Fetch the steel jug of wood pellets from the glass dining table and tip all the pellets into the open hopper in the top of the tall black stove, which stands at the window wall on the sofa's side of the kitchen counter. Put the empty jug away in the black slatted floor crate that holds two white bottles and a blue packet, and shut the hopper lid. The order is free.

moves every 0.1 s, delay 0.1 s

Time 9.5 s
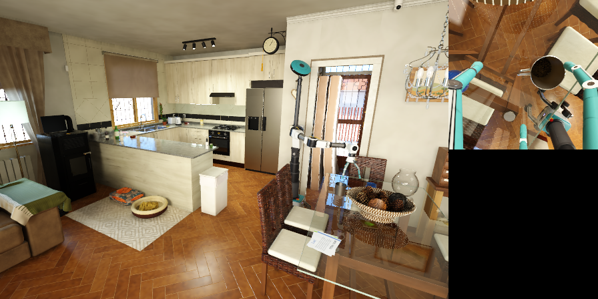C514 R811698775500600500413500550175t500404700i583548700m417548700e724618805

R471519497t500512500i490494500m510494500
R462526496t500511500i490494500m510494500
R457532495t500511500i491494500m510494500
R458537496t500511500i491495500m510495500
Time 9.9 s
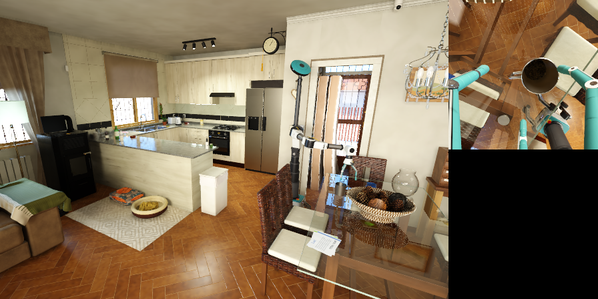C514 R803703774500600500413500550150t500419700i570540700m430540700e718619804

R468543497t500511500i490495500m510495500
R480549499t500505500i497499500m502499500e493514501
R491551500t500509501i489494501m511493501e505517502
R497548501t500501500i499499500m501499500
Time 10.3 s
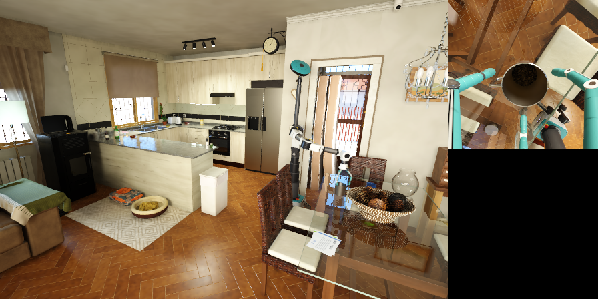C514 R794717772500600500413500550128t500430700i561536700m439536700e709623804

R499540501t500503499i497498499m503498499
R499533502t500509500i490494500m510494500
R499523502t500521500i474485499m526485499
R499516502t500498500i502501500m497502500
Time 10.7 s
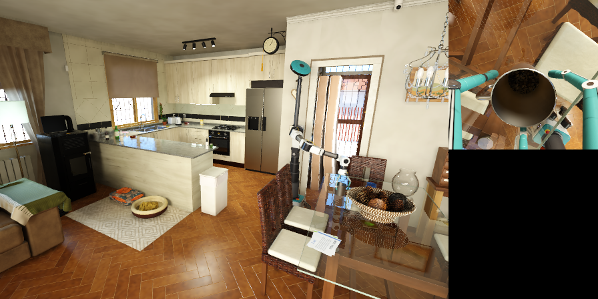C514 R793730772500600500413500550104t500440700i550529700m450529700e711628805

R500508501i512507499
Rt500488499i515508499m486508499
Rt500497499i505503499m495502499
Rm499500500
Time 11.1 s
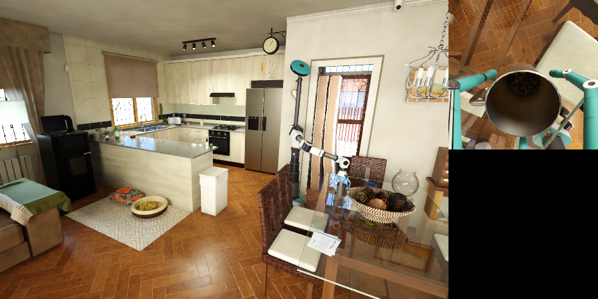C514 R793733772500600500413500550120t500434699i558533699m443533699e712630805

Rt500501500i499499500
Rm501500500
Rt500504501i497498501m503499500
Rt500506500i495497500m504498500
Rt500506500i495497500m504497500
Rt500505500i496498500m504497500
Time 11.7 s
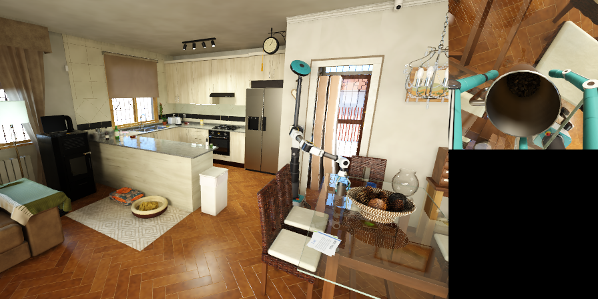C514 R793733772500600500413500550113t500438700i555531700m445532699e712630805

Rt500506500i495497500m504497500
Rt500505500i495497500m505498500
Rt500505500i495498500m505498500
Rt500505500i495498500m505498500
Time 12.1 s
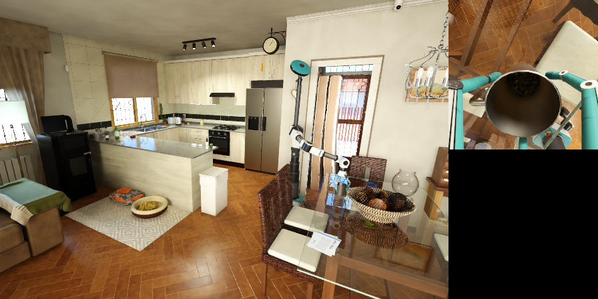C514 R793733772500600500413500550099t500446699i548528699m450528699e712630805

Rt500500501i495497500m504497500
Rt500498500i496497500m504497500
Rt500501500i499499500m501499500
Rt500515498i484491498m517491498
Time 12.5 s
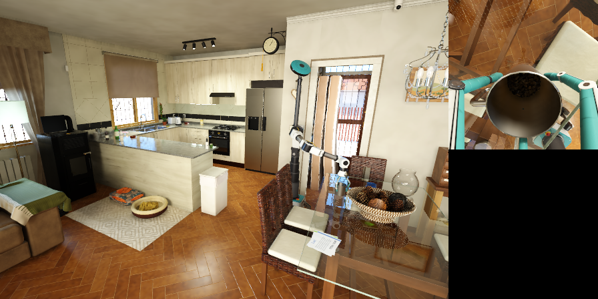C514 R793733772500600500413500550092t500446700i545525699m454526699e712630805

Rt500529496i467482494m533482494
Rt500537493i455474488m545474488
Rt500535493m544473488
Rm544472488
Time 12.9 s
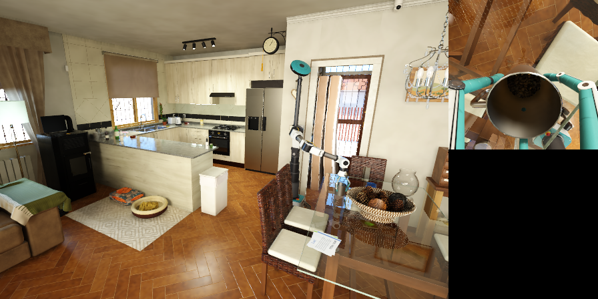C514 R793733772500600500413500550087t500451699i543525699m456527699e712630805

Rt500533494
hold
hold
R500484502
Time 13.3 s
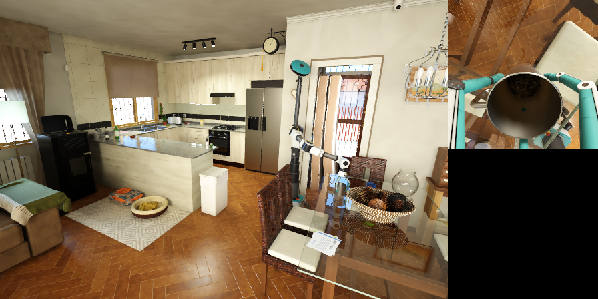C514 R793733772500600500413500550087t500451699i542525699m456527699e712630805

R500469502
R500447503
R500431505
R501420509i456475488e488471495
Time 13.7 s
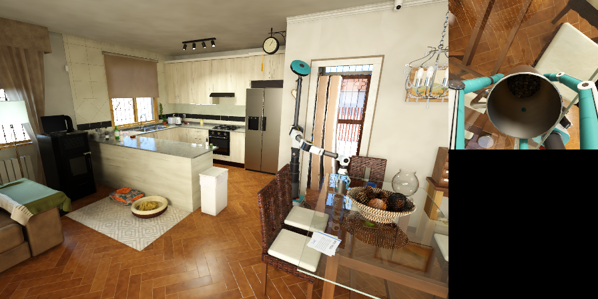C514 R793725772500600500413500550087t500451699i542525699m456527699e710627805

R501416512e489471496
R501414514e493470496
R501414515500501501500e493473498
R501414515e498472498
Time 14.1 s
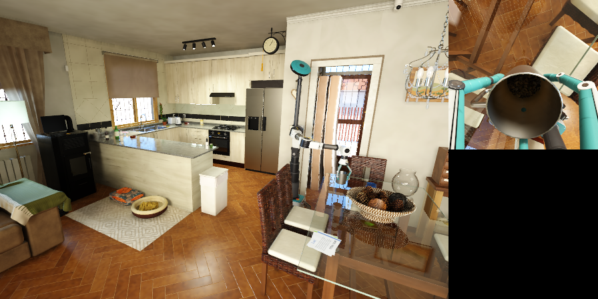C514 R794700775501600500413501550087t500451699i542526699m456526699e706619803

R501415515
R501414516
R502415517
R502417523
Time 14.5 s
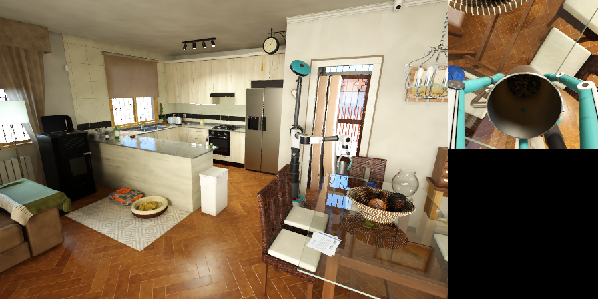C514 R794675779500600500414500551087t500451699i542526699m456526699e705610803

R503420530
R504426541500501500500e509476501
R505433552i456476488m544472488e508474502
R507445563e507473503
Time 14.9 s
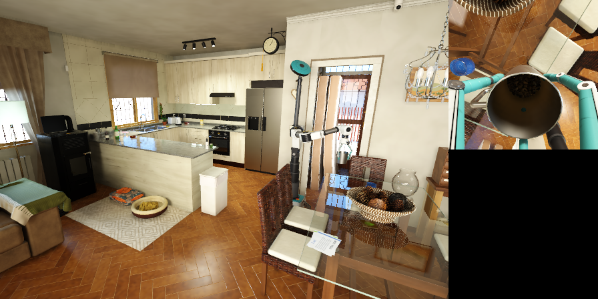C514 R795651788500600500414500551087t500451699i542526699m456526699e707603803

R508456571e508471504
R508469577501501501500m543473488e510478503
R508478581e513482503
R508486584e517486503
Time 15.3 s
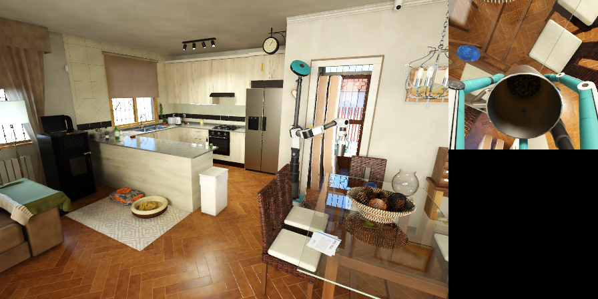C514 R798639809500600499414501552087t500452699i542526699m456526699e710595804

R509490585501501500500e521486504
R509491585e524486505
R509491586500501500500e530484507
R508491586500501500500e534483509
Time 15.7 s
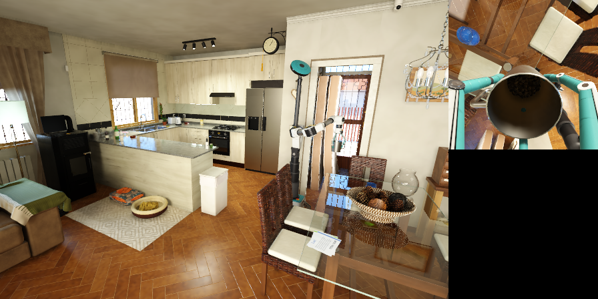C514 R800636834500600499415500552087t500452699i542526699m455526699e717590805

R508492586e538480512
R509492585501501500500
R508492583501501500500
R507493570
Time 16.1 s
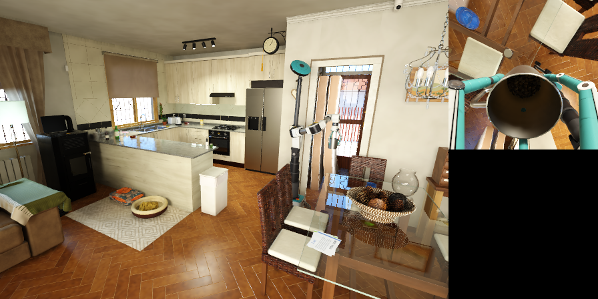C514 R803634859500600499415501553087t500452699i541526699m455526699e729583809

R505494554501501500500
R502496534
hold
Ri457475488m544474488
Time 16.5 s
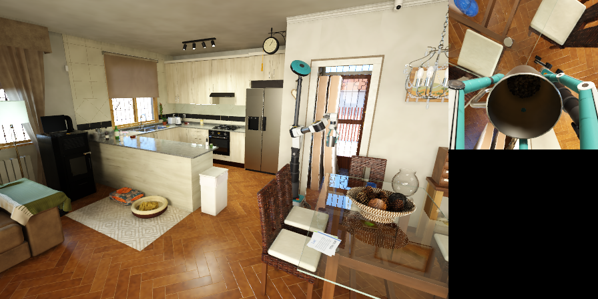C514 R804632876500600499416500554087t500452699i541526699m455526699e740579814

hold
hold
hold
R500498502m545473488 B498499500
B491497499
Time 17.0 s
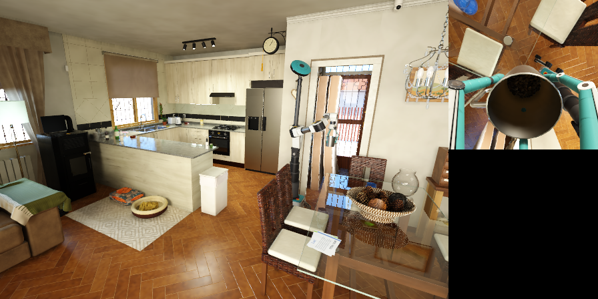C514 R804632876500600500416500554087t500452699i542526699m456527699e740579814

B480493498
B469488496
B459484495
B451481494
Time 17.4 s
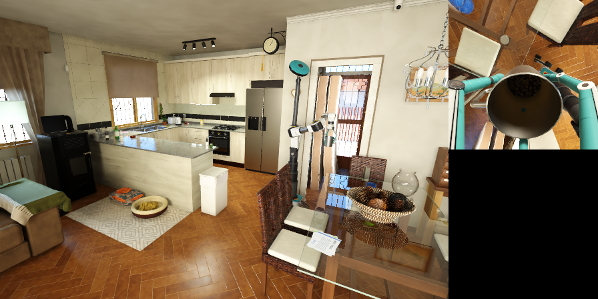C514 R795632878500600500416500555087t500452699i542526699m456527699e726579817

B444479493
B438477493
B435476492
B433475492
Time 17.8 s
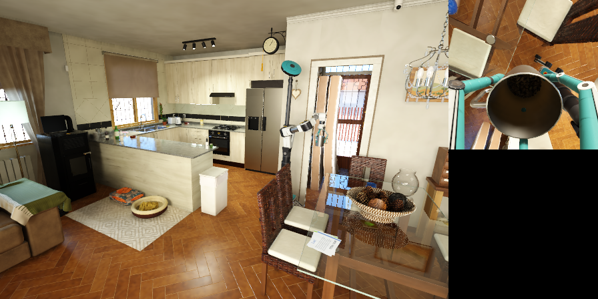C514 R772632881500600500417500556087t500452699i542526699m456527699e706579820

B434475492
B436476492
B440478493
B446480494
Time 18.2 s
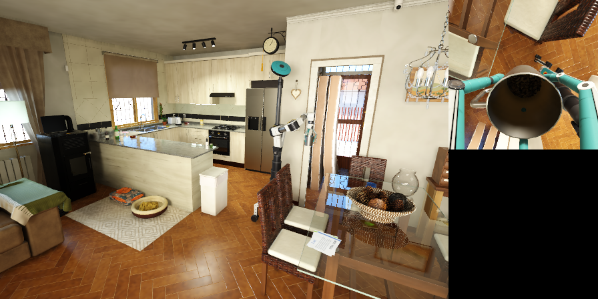C514 R742632886500600500419500558087t500452699i542526699m456527699e676579827

B453482494
B463486495
Ri456476488 B473489497
B484494498
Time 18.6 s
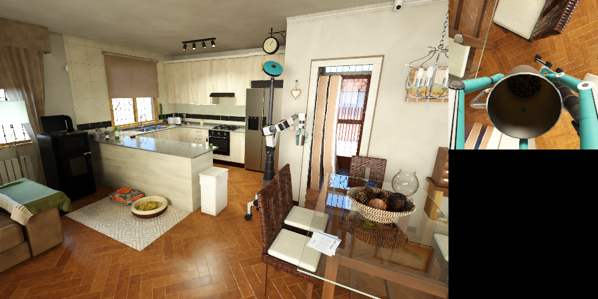C514 R721632890500600500419500559087t500452699i542526699m456527699e654578833

B493497499
B499497498
B501493497
B501488495
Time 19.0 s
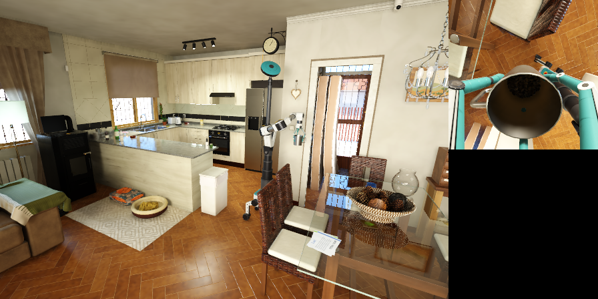C514 R717632891500600500420500560087t500452699i542526699m456527699e649578834

B501483493
B501478490
B501474488
B501470486
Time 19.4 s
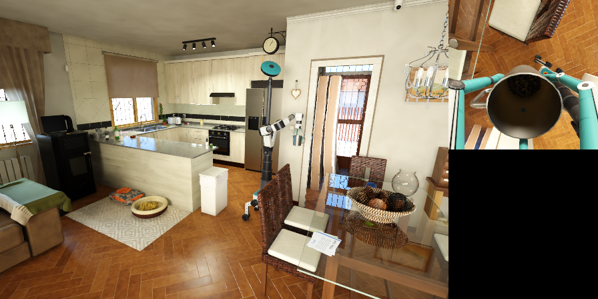C514 R712632885500600500421500561087t500452699i542526699m456527699e641579828

B501466484
B501461482
B501457480
Rm544474488 B501454479
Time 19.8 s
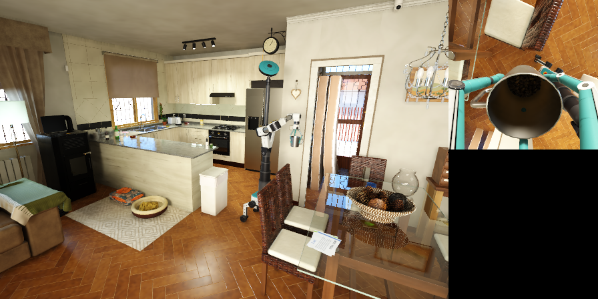C514 R698632869500600500424500565087t500452699i542526699m456527699e623579814

B501450477
B501446475
B501442473
B501440472
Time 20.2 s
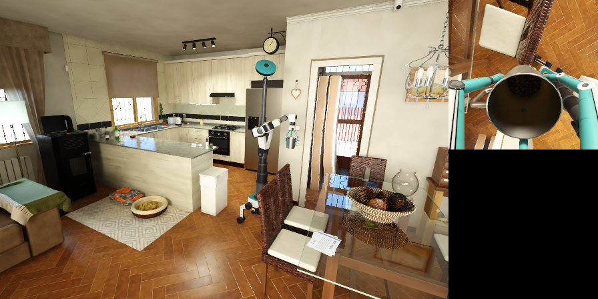C514 R682632851500600500428500570087t500452699i542526699m456527699e606579803

B501437471
B501434470
B501431468
B501429467
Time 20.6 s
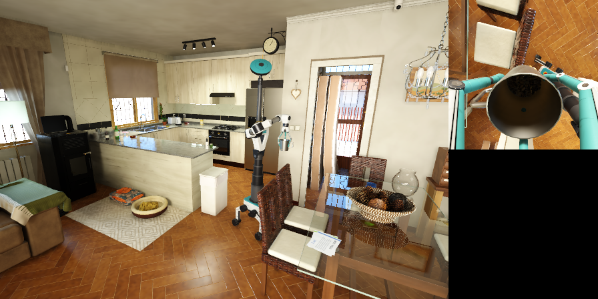C514 R657632828500600500434500575087t500452699i542526699m456527699e578579786

B501428466
B501426466
B501424465
Rt499532495i457477488m545474488 B501423464
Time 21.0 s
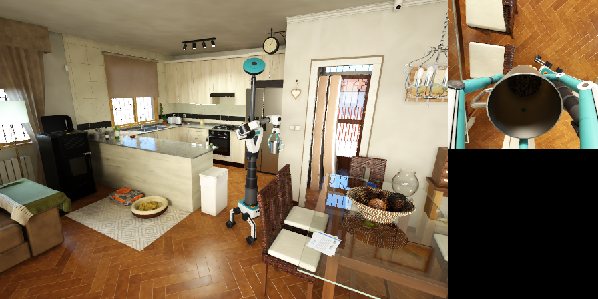C514 R626632803500600500442500581087t500452699i542526699m456527699e543579770

B500422464
B500422464
B501422464
B501422464
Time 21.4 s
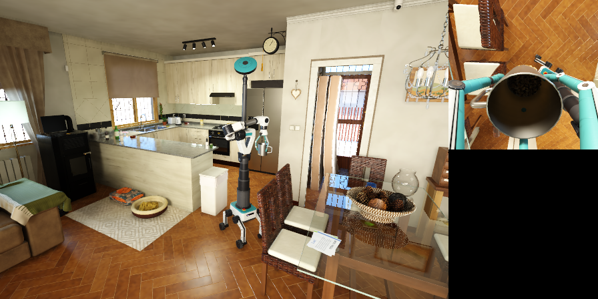C514 R590632781500600500450500587087t500452699i542526699m456527699e505579756

B501422464
B500422464
B501423464
B501424465
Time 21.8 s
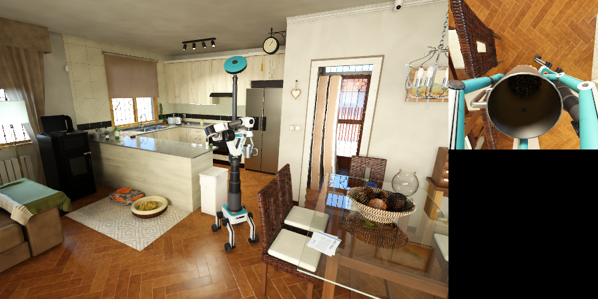C514 R553632762500600500459500591087t500452699i542526699m456527699e465579746

B501426466
B500428466
B501430467
B501431468
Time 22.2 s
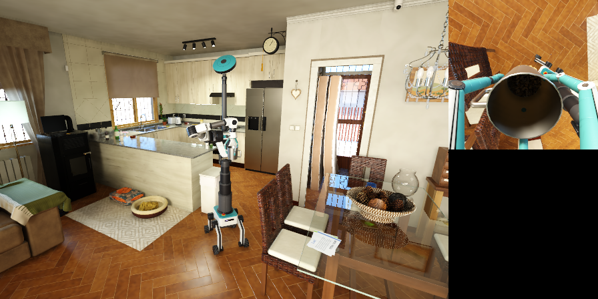C514 R515632748500600500469500595087t500452699i542526699m456527699e426579740

B501434470
B501437471
B501440472
B501443473
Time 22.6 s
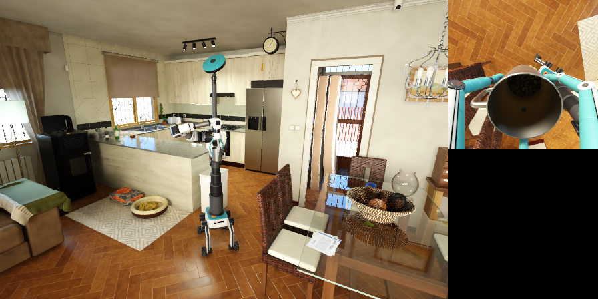C514 R480632739500600500477500597087t500452699i542526699m456527699e391579739

B501446475
B501450477
B501453479
B501458480
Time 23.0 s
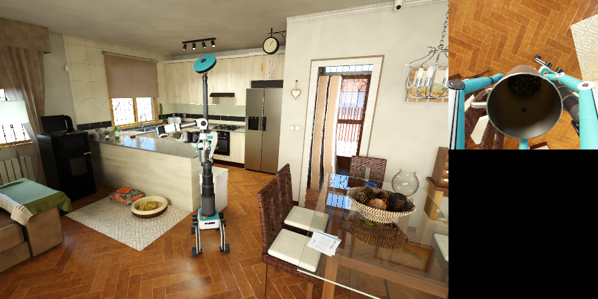C514 R451632733500600500484500599087t500452699i542526699m456527699e363578740

B501462482
B501466484
B501470486
B501474488
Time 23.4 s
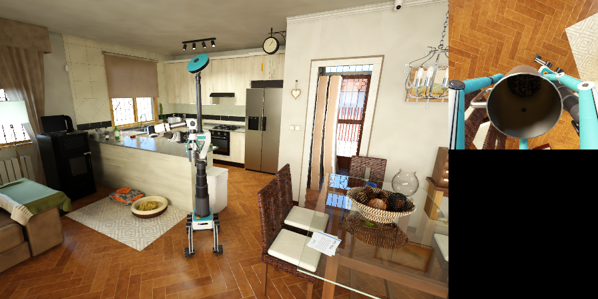C514 R429632731500600500489500599087t500452699i542526699m456527699e342578741

B501479490
B500484493
B500489495
B500493497
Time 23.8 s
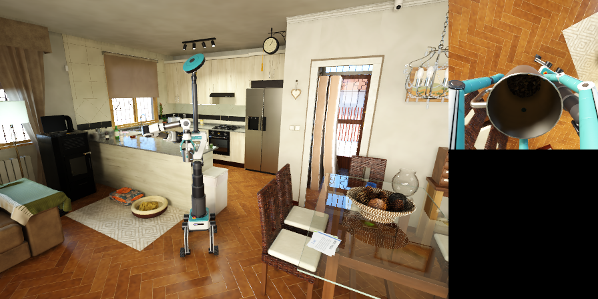C514 R417632730500600500492500600087t500452699i542526699m456527699e331578743

B501497498
B503498496
B506497492
B510494486
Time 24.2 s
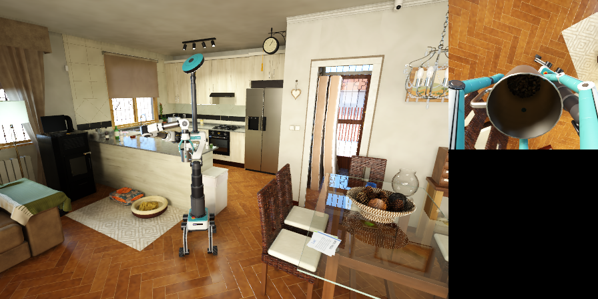C514 R415632729500600500493500600087t500452699i542526699m456527699e328578743

B514492480
B518489474
B521487469
B525484464
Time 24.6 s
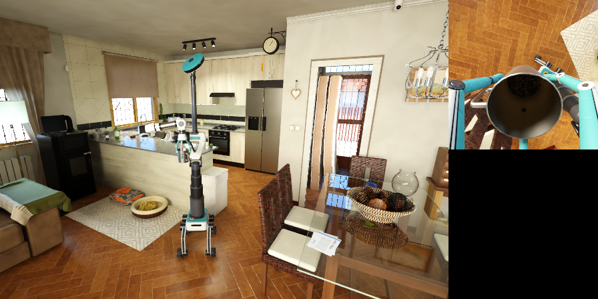C514 R407632724500600500499500600087t500452699i542526699m456527699e320579744

B529483458
Rt499531495i458478488 B533481453
B535478448
B538476444
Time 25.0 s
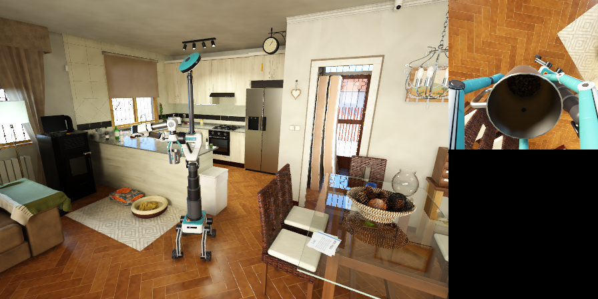C514 R388632716500600500510500599087t500452699i542526699m456527699e304579745

B541474440
B545472435
B547469431
B549468427
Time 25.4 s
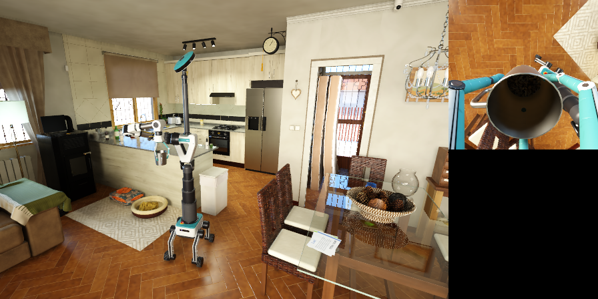C514 R360632706500600500527500596087t500452699i542526699m456527699e281579750

B551466424
B553465421
B555464419
B557463416
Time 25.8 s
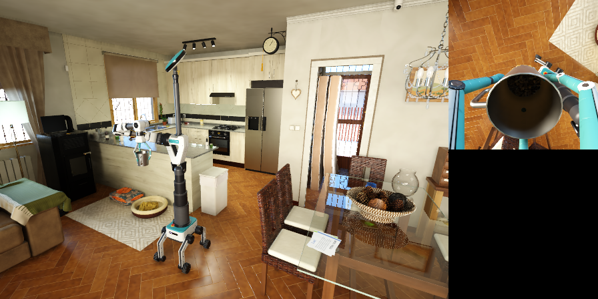C514 R321632702500600500547500588087t500452699i542526699m456527699e254579761

B558461414
B559460412
B560459410
B561459409
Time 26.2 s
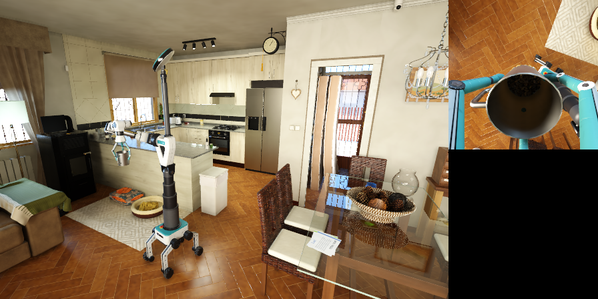C514 R278632707500600500567500575087t500452699i542526699m456527699e227579781

B561459408
B561459408
B561459408
Rt499531495i459478488 B561459409
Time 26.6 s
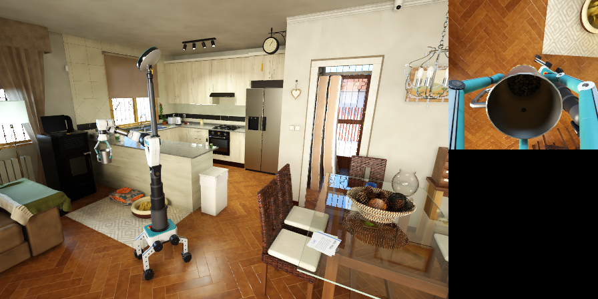C514 R235632724500600500584500555087t500452699i542526699m456527699e204579808

Rt499531495 B561459409
Rt499531495 B560459410
Rt499531496i459478489 B559460412
Rt499531496 B558461414
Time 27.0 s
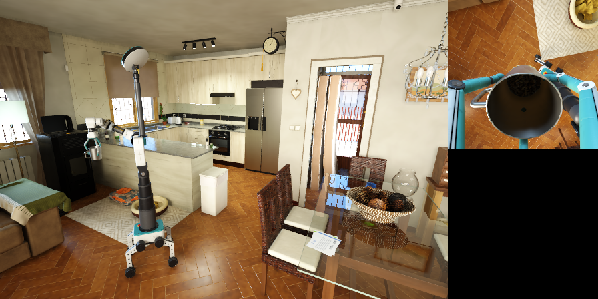C514 R197632751500600500595500531087t500452699i542526699m456527699e190579841

Rt499531495 B557462415
Rt499531495m546474487 B555463417
Rt499531495 B552463419
Rt499531495 B550465424
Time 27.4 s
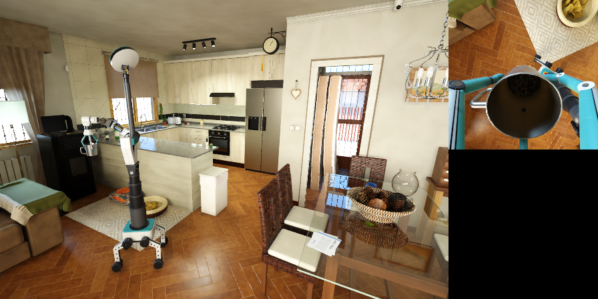C514 R171632782500600500600500508087t500451699i542526699m456527699e184579873

Rt499531495m545475488 B549467427
Rt499531495 B547469431
Rt499531495m545474487 B545472435
Rt499531495m546474487 B542475439
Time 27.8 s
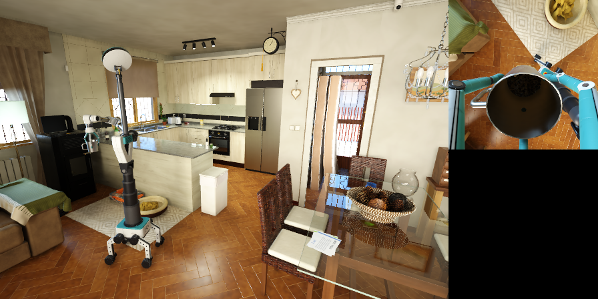C514 R154632819500600500599500486087t500452699i542526699m456527699e187580904

Rt499531495 B539478443
Rt499531495i459479489m545474487 B536479447
Rt499531495 B533480452
Rt499531495 B529482458
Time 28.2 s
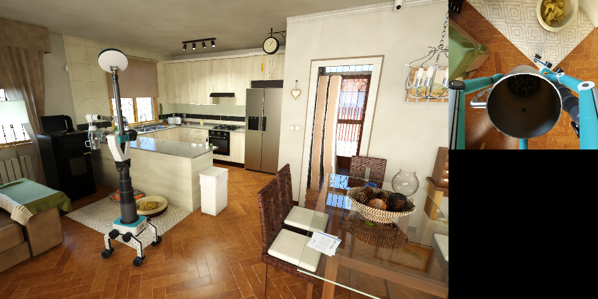C514 R146632846500600500595500470087t500452699i542526699m456527699e191580924

Rt499531495 B526484463
Rt499531495 B522486468
Rt499531495 B518489473
Rt499531495 B514492479
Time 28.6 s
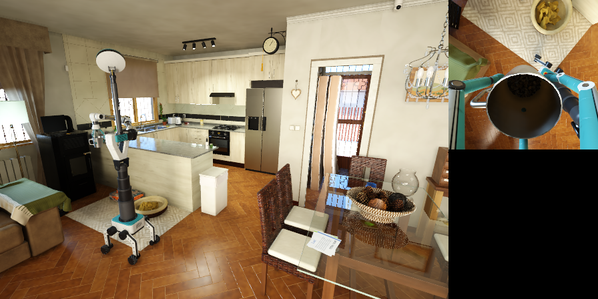C514 R143632866500600500592500460087t500452699i542526699m456527699e197580939

Rt499531495 B511494485
Rt499531495 B507496491
Rt499531495 B503498496
Rt499531495
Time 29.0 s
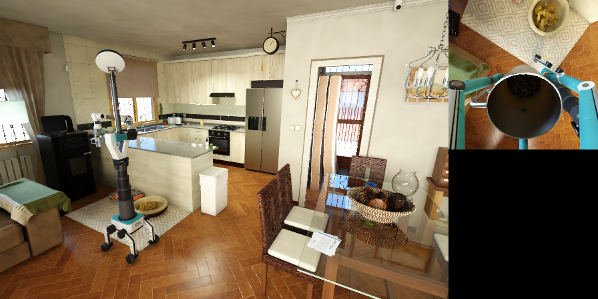C514 R142632874500600500590500456087t500452699i542526699m456527699e199579944

Rt499531495
Rt499531495
Rt499531495
Rt499531495
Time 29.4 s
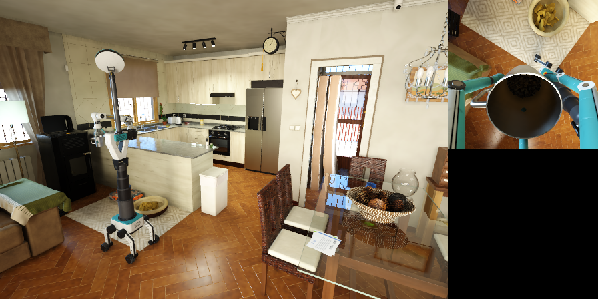C514 R142632874500600500590500455087t500452699i542526699m456527699e200580944

Rt499531495
Rt499531495
Rt499531495
Rt499531495
Rt499531495
Rt499531495
Rt499531495
